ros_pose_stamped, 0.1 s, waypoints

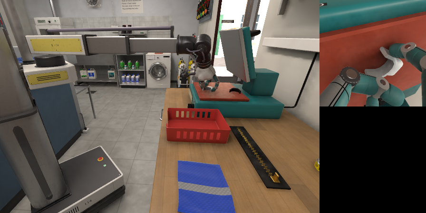R 627 -667 986, 42 8 -91, 89 17 42, 48, tips 0 29 102, 29 16 148, -30 16 148. Camera -57 -1094 1247, 58 69 -42, 76 -65 -1
pose: {position: {x: 0.6271, y: -0.6668, z: 0.9864}, orientation: {x: 0.622, y: 0.752, z: 0.167, w: 0.139}}
gripper: {position: 0.0479}
thumb: {thumb_x: 0.0000, thumb_y: 0.0285, thumb_z: 0.1024}
index: {index_x: 0.0292, index_y: 0.0164, index_z: 0.1477}
middle: {middle_x: -0.0297, middle_y: 0.0165, middle_z: 0.1479}

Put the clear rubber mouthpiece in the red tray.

pose: {position: {x: 0.5998, y: -0.6833, z: 0.9964}, orientation: {x: 0.636, y: 0.729, z: 0.189, w: 0.168}}
gripper: {position: 0.0321}
thumb: {thumb_x: 0.0000, thumb_y: 0.0285, thumb_z: 0.1015}
index: {index_x: 0.0197, index_y: 0.0126, index_z: 0.1456}
middle: {middle_x: -0.0197, middle_y: 0.0124, middle_z: 0.1458}
